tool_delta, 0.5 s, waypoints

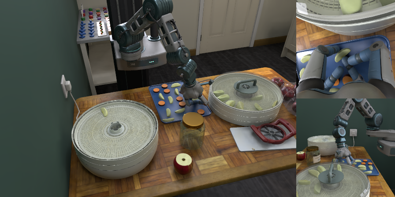R 209 762 956, 25 94 25, -67 35 -66, 17, tips 0 -38 161, 20 0 125, 0 -3 148, -20 0 125. Base. Camera 772, -3 60 80, 100 5 0

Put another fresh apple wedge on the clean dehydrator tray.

R500499495499500500494t500505500i500500500m500499500r500500500 B500500500
